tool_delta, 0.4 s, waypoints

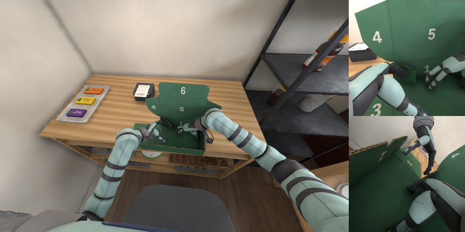R 62 560 301, -2 100 2, -95 -3 30, 81, tips 12 -10 103, 18 89 104, 3 90 105. L -56 517 296, 69 72 3, 4 0 -100, 81, tips 13 10 103, 18 -89 104, 3 -90 105. Base. Head 6 46. Camera 1373, -1 79 61, 100 1 0

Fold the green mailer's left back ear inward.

R500499509501501500500t500504501i500500500m500502501 L508491510500500500499t500500500i501500500 B500500500 E500500
